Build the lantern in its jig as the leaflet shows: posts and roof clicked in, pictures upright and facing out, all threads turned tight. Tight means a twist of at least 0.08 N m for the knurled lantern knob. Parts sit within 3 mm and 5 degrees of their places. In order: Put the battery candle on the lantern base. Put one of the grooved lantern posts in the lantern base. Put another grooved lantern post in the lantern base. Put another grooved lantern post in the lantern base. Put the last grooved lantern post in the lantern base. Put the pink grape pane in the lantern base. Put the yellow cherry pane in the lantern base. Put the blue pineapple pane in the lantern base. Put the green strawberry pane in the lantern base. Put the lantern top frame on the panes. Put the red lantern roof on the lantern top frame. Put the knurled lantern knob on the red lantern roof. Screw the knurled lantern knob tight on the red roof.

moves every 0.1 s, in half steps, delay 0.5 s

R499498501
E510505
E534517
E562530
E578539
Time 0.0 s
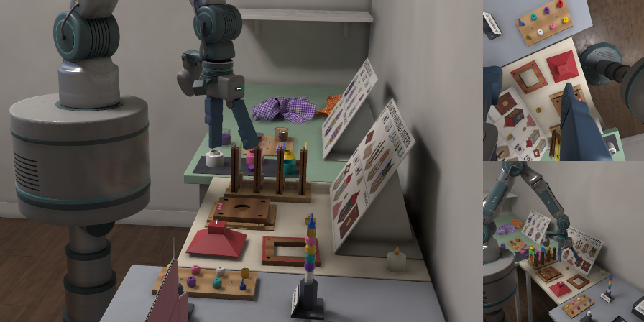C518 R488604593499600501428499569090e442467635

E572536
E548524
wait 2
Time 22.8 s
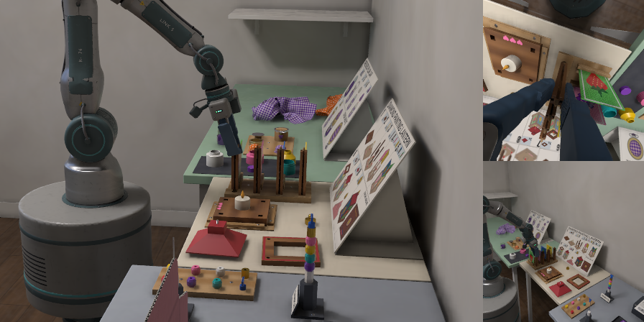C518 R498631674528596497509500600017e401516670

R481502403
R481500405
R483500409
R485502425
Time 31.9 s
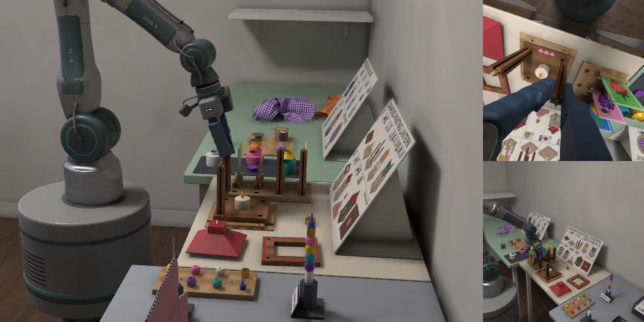C518 R492628654529596498509499600017e394517672

hold
R500508498500498500500
R502518498
R502522500
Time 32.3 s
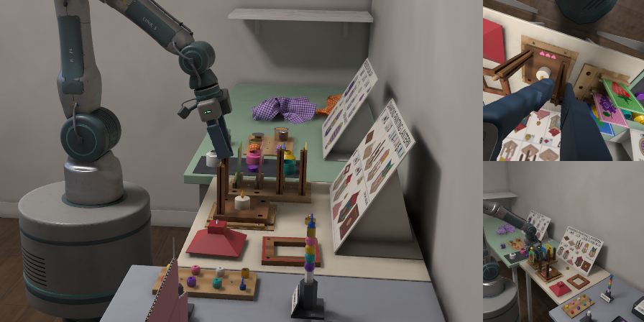C518 R492629654528596497510500600017e394517672

R500520500
R498518500
R496520500
R498520500
R498520500
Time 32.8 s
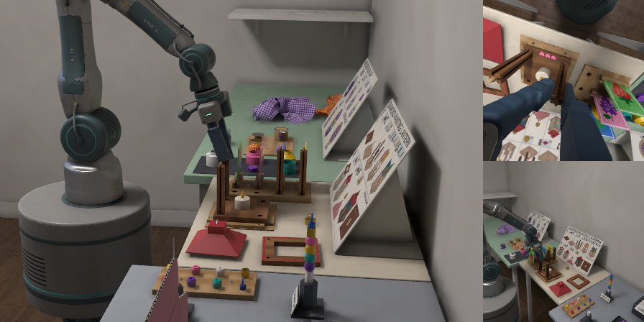C518 R492631653528596498509500600017e397517671

hold
hold
R498504500
R498492500
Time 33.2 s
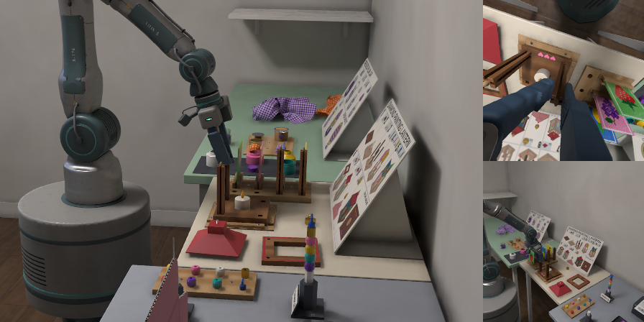C518 R493633653529596497509500600017e398516671

R498488500
hold
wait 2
R498498500
R498502500500500500513
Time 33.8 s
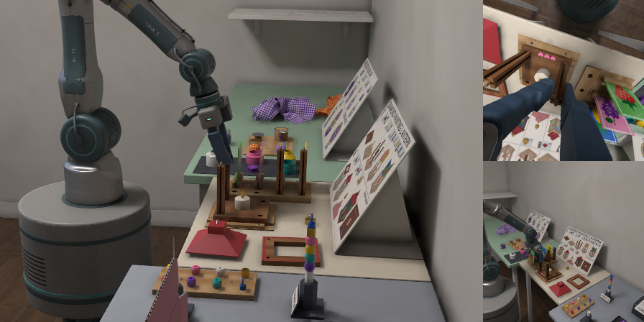C518 R493633653528596497509500600017e398517671

hold
hold
hold
hold
hold
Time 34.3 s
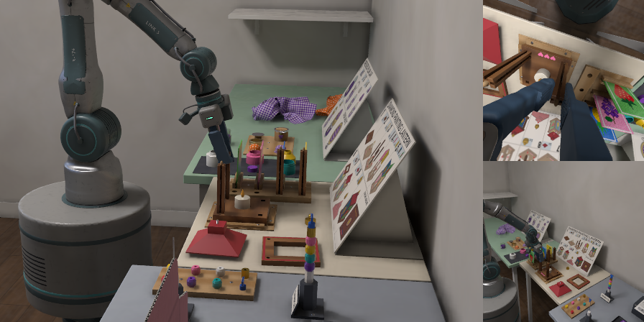C518 R493633653528596498509500600017e398517671

R490476503
R487452509
R493432515
R512430519500500498503
R543454530
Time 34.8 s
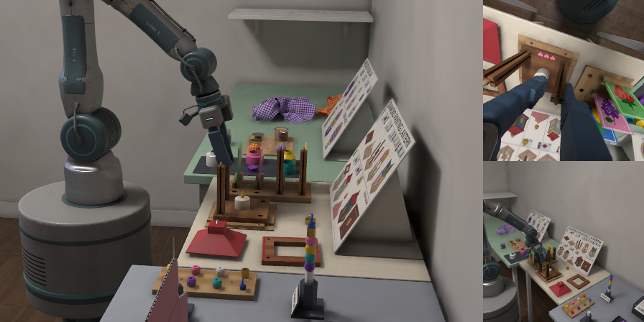C518 R493633653528596498509500600030e398517671

R570482540
R585504544500500500500
R584512544502500498500
R580514543502500496500
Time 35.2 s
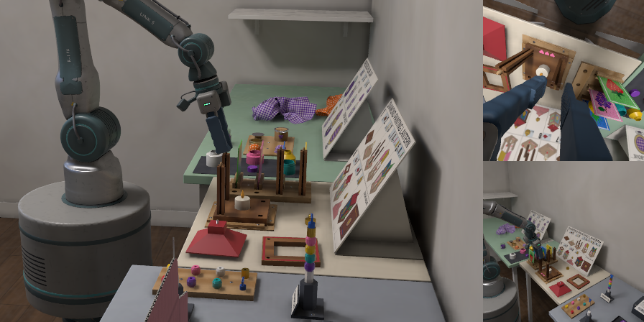C518 R492623656528596498509500600030e391517672

R574516541
R560514534500500496500
R545510524
R521502512
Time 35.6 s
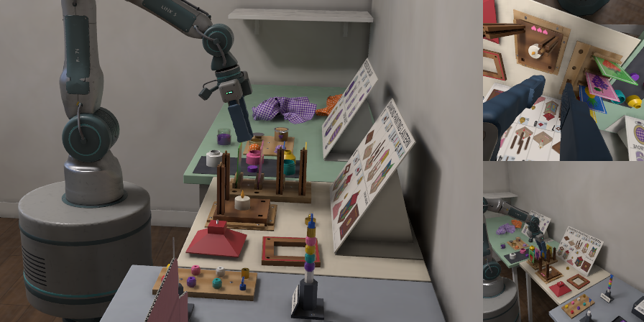C518 R507620664528596497509501600033e400516670

hold
hold
hold
hold
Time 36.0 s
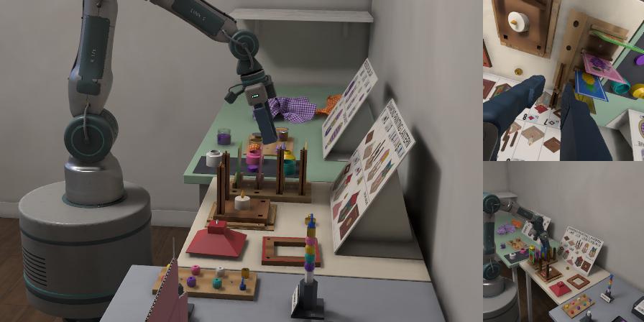C518 R522623672530595496509501600033e417517670

hold
R506518497
R512538495
R513544493
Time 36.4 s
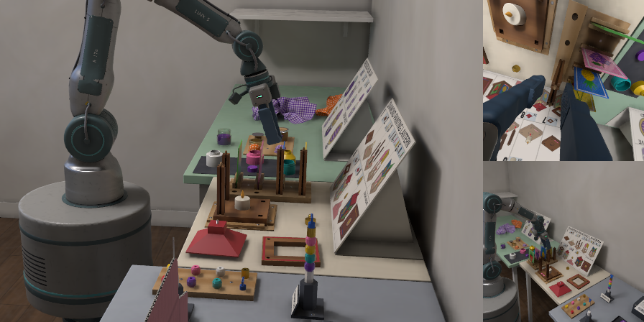C518 R524624673530595497509500600033e419518671

R509534493
R506526495
R504522498
R502512498
hold
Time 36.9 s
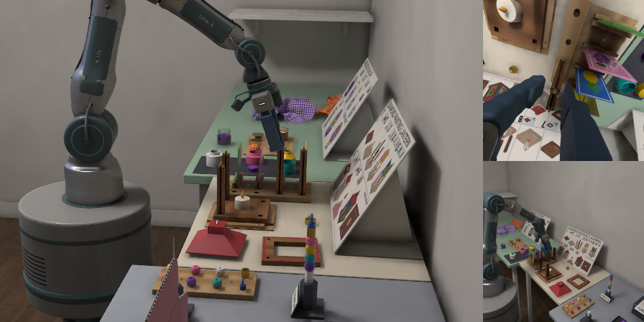C518 R526629672530595497509500600033e423518671

hold
R496498500500498500467
R498498500
hold
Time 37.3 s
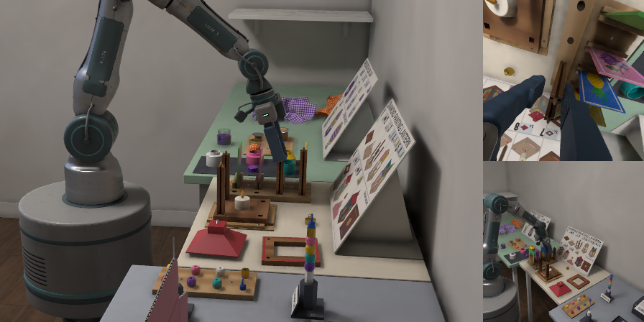C518 R528635671530595497509500600033e429520671

hold
hold
hold
hold
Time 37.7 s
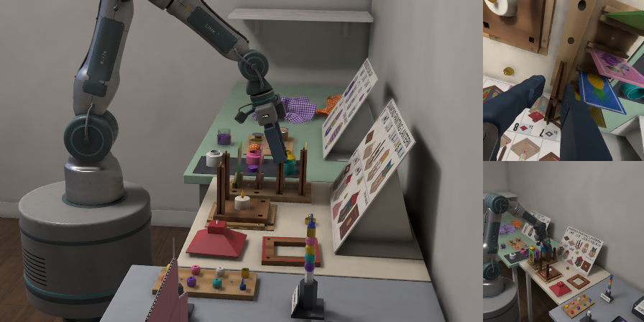C518 R528635671530595497509500600033e429520671

hold
R496470498
R495448492
R487452465
R478476434
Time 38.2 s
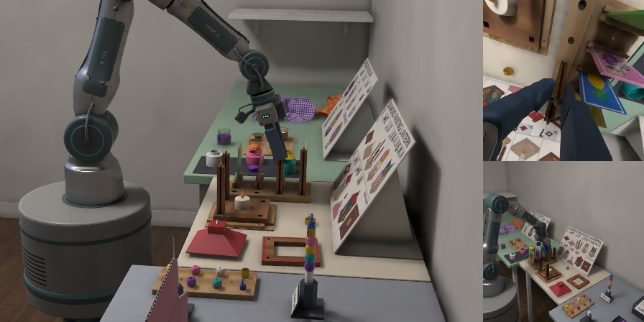C518 R528636671530595497508500600017e429520671

R472492414
R470496408
R470498406498502500500
R468500406
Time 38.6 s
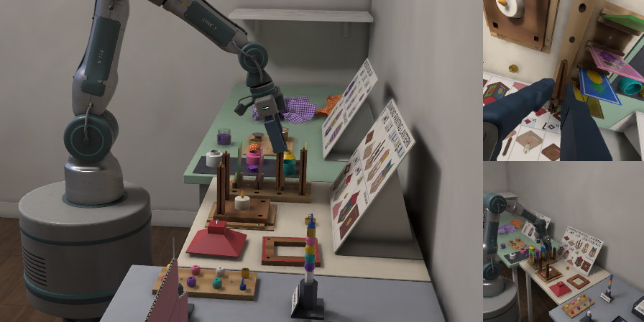C518 R527629670530595497508500600017e426519670

R470500408
R472500412
R475500428
R481500448
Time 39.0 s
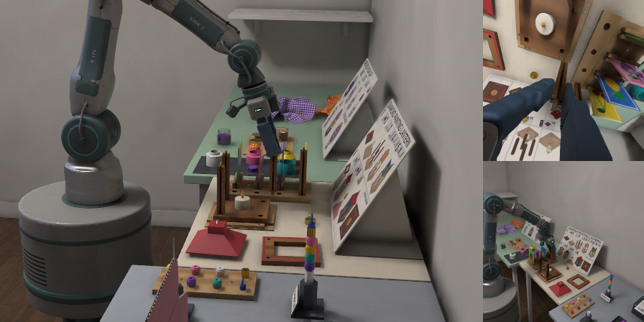C518 R522627651531595498508499600017e421518667

R489502473
R495504490
R498504500
hold
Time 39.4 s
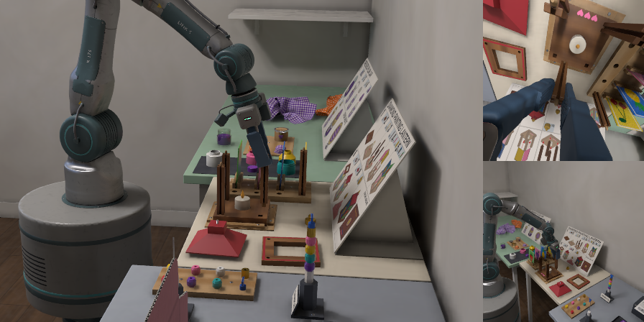C518 R516628632531595498509499600017e419518664

hold
R498498500
hold
hold
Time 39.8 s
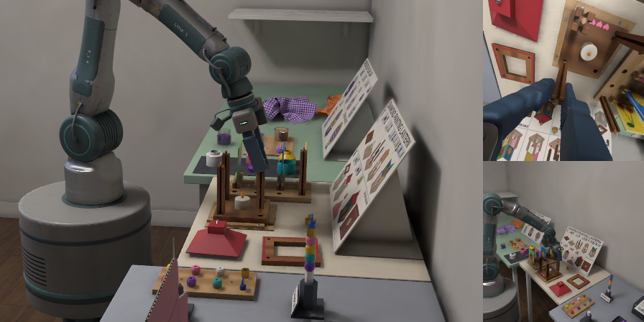C518 R514629627530595497509500600017e420518662

R498508498
R496518498
R496522498
R498520500
R498518500
R498522500
R498522500
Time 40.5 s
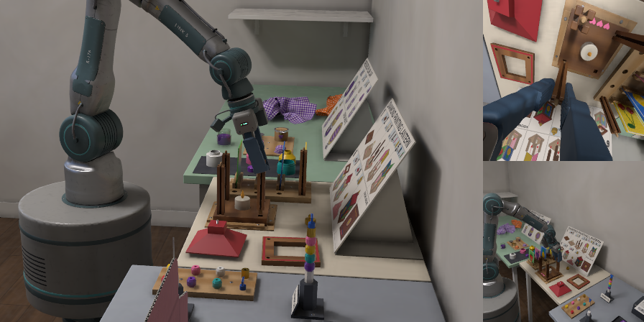C518 R514630627530595497509500600017e420518662

hold
hold
R496504500
R496490500
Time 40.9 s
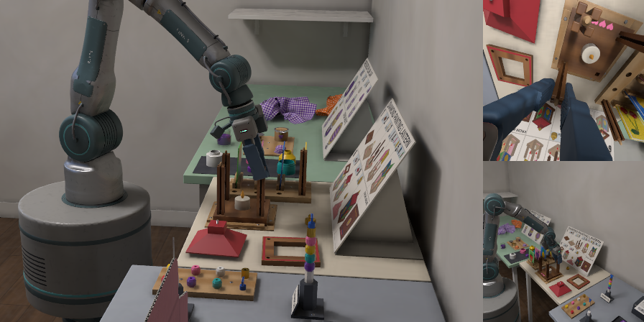C518 R514633627531595497509500600017e422518661

R496488500
hold
hold
hold
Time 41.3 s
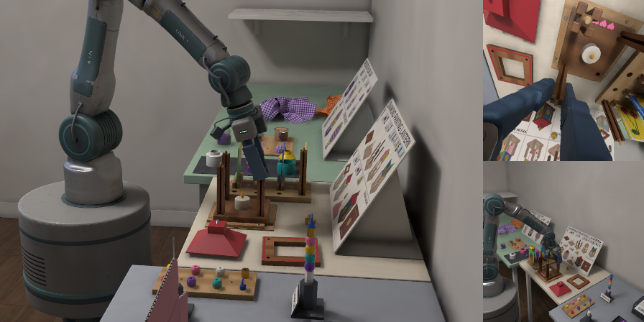C518 R514634627531595497509500600017e422519661

R498498500
R498502500502500500513
R498502500
hold
hold
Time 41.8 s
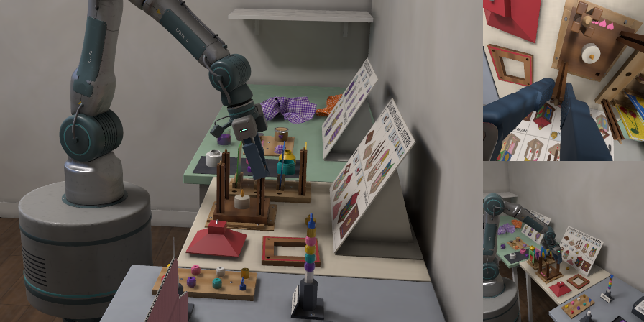C518 R514633627531595497509500600017e421518662

hold
hold
R490474505
R483450510
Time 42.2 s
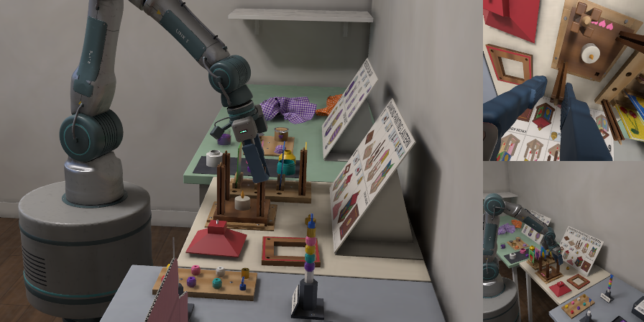C518 R514633627531595497509500600030e422518661

R486434523
R499434536500500500503
R523454556
R543478572
R552496581
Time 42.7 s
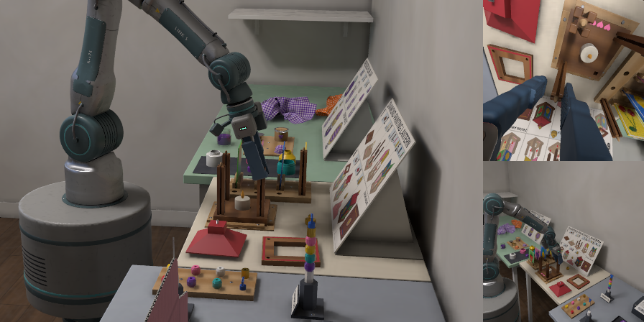C518 R513630628531595498509500600030e421518662

R552504581
R552508581
R550512582502500498500
R550514580
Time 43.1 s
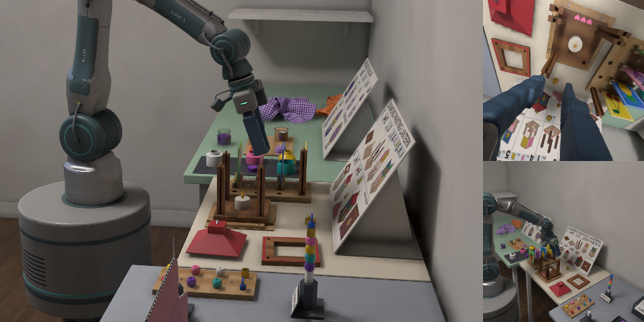C518 R516619637531595497509500600033e413517666

R548514576
R538510562
R527506546
R512502523
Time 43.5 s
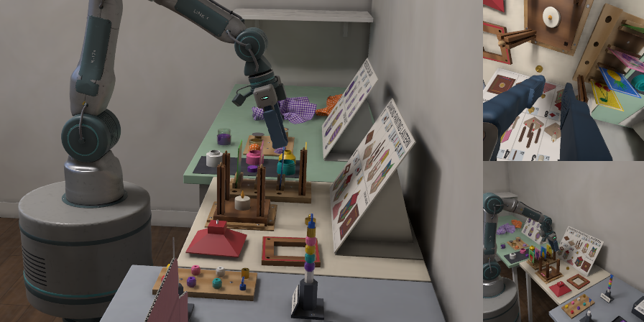C518 R528620655530595496509501600033e421518667

R503500508
hold
hold
R504516498
